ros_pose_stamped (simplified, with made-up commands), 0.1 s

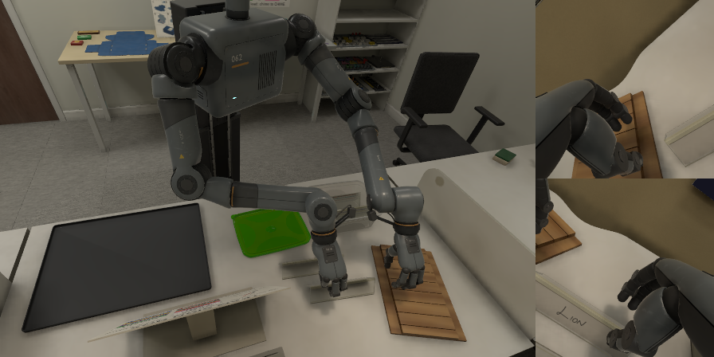R 604 -117 87, 0 14 -99, 85 -51 -7, 39, tips 17 19 124, 26 76 125, 6 75 125, -13 40 65. L 714 28 89, -2 1 -100, -86 51 2, 39, tips 17 -19 123, 26 -75 125, 6 -75 124, -15 -75 121. Base. Camera 737 -554 814, -50 54 -68, 68 73 7
right_pose: {position: {x: 0.6044, y: -0.1173, z: 0.0873}, orientation: {x: -0.869, y: -0.489, z: -0.032, w: 0.061}}
right_gripper: {position: 0.0394}
right_thumb: {thumb_x: 0.0167, thumb_y: 0.0193, thumb_z: 0.1239}
right_index: {index_x: 0.0261, index_y: 0.0755, index_z: 0.1246}
right_middle: {middle_x: 0.0056, middle_y: 0.0748, middle_z: 0.1247}
right_ring: {ring_x: -0.0131, ring_y: 0.0403, ring_z: 0.0649}
left_pose: {position: {x: 0.7145, y: 0.0276, z: 0.0885}, orientation: {x: 0.493, y: -0.870, z: -0.009, w: 0.006}}
left_gripper: {position: 0.0393}
left_thumb: {thumb_x: 0.0171, thumb_y: -0.0190, thumb_z: 0.1235}
left_index: {index_x: 0.0261, index_y: -0.0748, index_z: 0.1250}
left_middle: {middle_x: 0.0056, middle_y: -0.0749, middle_z: 0.1245}
left_ring: {ring_x: -0.0151, ring_y: -0.0748, ring_z: 0.1209}
base: {forward: 0.0000, left: 0.0000, turn_left: 0.000}

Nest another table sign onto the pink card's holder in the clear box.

right_pose: {position: {x: 0.5894, y: -0.1460, z: 0.0842}, orientation: {x: -0.870, y: -0.478, z: -0.030, w: 0.122}}
right_gripper: {position: 0.0425}
right_thumb: {thumb_x: 0.0167, thumb_y: 0.0179, thumb_z: 0.1239}
right_index: {index_x: 0.0262, index_y: 0.0764, index_z: 0.1245}
right_middle: {middle_x: 0.0056, middle_y: 0.0756, middle_z: 0.1247}
right_ring: {ring_x: -0.0132, ring_y: 0.0402, ring_z: 0.0662}
left_pose: {position: {x: 0.7047, y: -0.0001, z: 0.0747}, orientation: {x: 0.493, y: -0.870, z: -0.009, w: 0.005}}
left_index: {index_x: 0.0258, index_y: -0.0750, index_z: 0.1250}
left_middle: {middle_x: 0.0056, middle_y: -0.0748, middle_z: 0.1250}
left_ring: {ring_x: -0.0154, ring_y: -0.0748, ring_z: 0.1209}
